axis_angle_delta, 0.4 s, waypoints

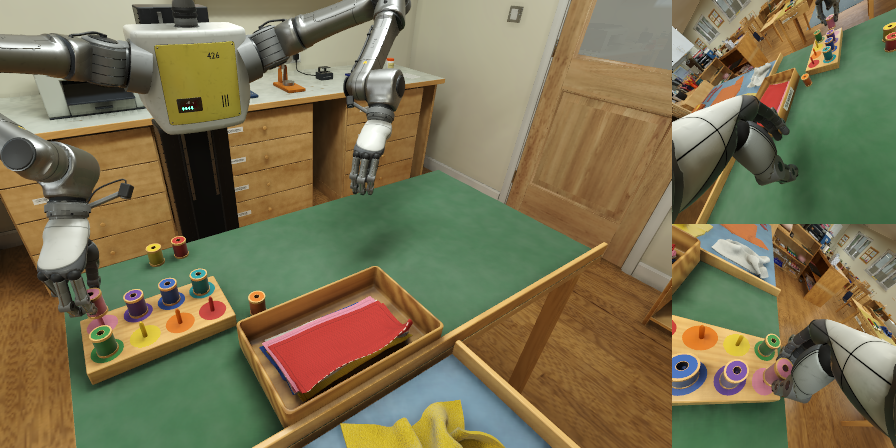R 642 -386 859, 0 0 -100, 91 -42 0, 25, tips 15 29 134, 25 72 135, 7 70 135, -11 46 60. L 628 216 937, 0 0 -100, -64 77 0, 50, tips 13 -18 134, 25 -84 135, 7 -83 135, -11 -84 131. Base. Camera 1289 -303 1360, -69 47 -55, 54 84 4

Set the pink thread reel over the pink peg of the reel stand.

right position: 0.0 0.0 -0.9; rotation: 0.29 -0.78 0.56 0.4; gripper: 1.0; thumb: 0.0 1.7 -0.4; index: -0.1 -1.2 -0.3; middle: 0.0 -0.5 -0.2; ring: 0.0 -0.1 0.1
left position: 0.0 0.0 0.0; rotation: -0.30 -0.06 0.95 0.3; gripper: 5.0; thumb: 0.0 0.0 0.0; index: 0.0 0.0 0.0; middle: 0.0 -0.1 0.0; ring: 0.0 -0.1 0.0
base: 0.0 0.0 0.0
